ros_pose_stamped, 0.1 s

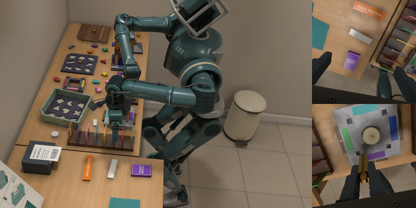R 337 118 118, -1 -1 -100, -18 -98 1, 15. L 427 386 258, 0 0 -100, 0 -100 0, 110. Base. Camera 509 1291 1223, -19 -72 -67, -98 15 12
right_pose: {position: {x: 0.3370, y: 0.1178, z: 0.1175}, orientation: {x: 0.996, y: -0.090, z: -0.003, w: 0.007}}
right_gripper: {position: 0.0151}
left_pose: {position: {x: 0.4266, y: 0.3858, z: 0.2578}, orientation: {x: -1.000, y: 0.000, z: 0.000, w: 0.000}}
left_gripper: {position: 0.1100}
base: {forward: 0.0000, left: 0.0000, turn_left: 0.000}

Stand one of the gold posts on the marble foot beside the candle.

right_pose: {position: {x: 0.3411, y: 0.1294, z: 0.1163}, orientation: {x: 0.996, y: -0.090, z: -0.001, w: 0.003}}
right_gripper: {position: 0.0000}
left_pose: {position: {x: 0.4263, y: 0.3854, z: 0.2579}, orientation: {x: -1.000, y: 0.000, z: 0.000, w: 0.000}}
base: {forward: -0.0001, left: -0.0002, turn_left: 0.000}
